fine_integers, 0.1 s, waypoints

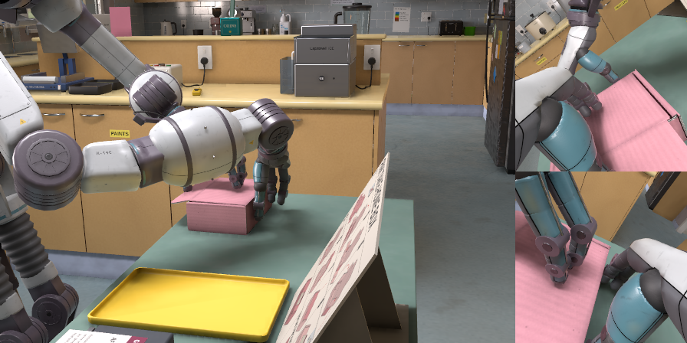R 656 24 822, -11 4 -99, 21 98 2, 98, tips 21 -2 153, 30 118 155, 6 117 154. L 521 45 865, 15 -3 -99, -97 17 -16, 109, tips 21 8 153, 30 -122 155, 6 -121 155. Base. Camera 820 -1329 1269, -13 96 -26, 99 13 -2
65639,2407,82202,-3250,-30133,-456,9849,2119,-151,15342,3014,11777,15500,608,11699,15431,52075,4461,86492,-19529,23240,-1839,10898,2071,786,15301,2961,-12165,15473,579,-12137,15470,0,0,0

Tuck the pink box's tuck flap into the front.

65556,2386,82202,-3249,-30132,-446,9835,2128,-139,15345,2936,11810,15479,613,11719,15432,51824,4386,84950,-18916,22515,-3277,10699,2243,618,15331,2955,-12063,15474,592,-12061,15467,-7,-6,-6
